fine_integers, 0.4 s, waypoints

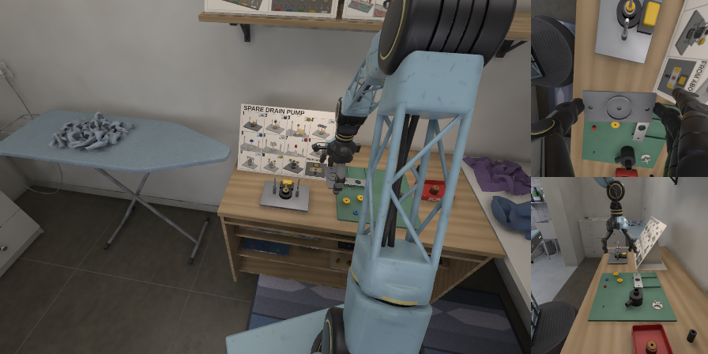R 629 -238 944, -1 1 -100, 96 -26 -1, 114, tips 0 -70 176, 30 95 176, 0 67 178, -30 95 177. Camera 19 184 1639, 68 -17 -71, -24 -97 0
62876,-23776,94409,-24887,-19016,54,11410,0,-7046,17592,3034,9474,17612,0,6694,17834,-3034,9493,17666

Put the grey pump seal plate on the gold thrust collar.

64737,-18132,95546,-20157,-23995,17,9920,0,-5498,17668,3034,9466,17613,0,4224,17856,-3034,9484,17673
